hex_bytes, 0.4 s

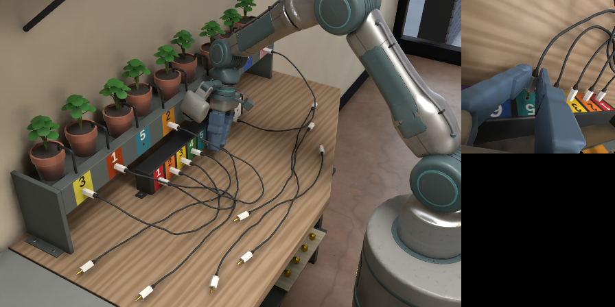R -38 850 1219, -15 95 -27, -48 -31 -82, 12. Base. Camera 886, 0 58 81, 100 -1 0

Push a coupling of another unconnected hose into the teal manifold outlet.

749802800800800800FFF800800800
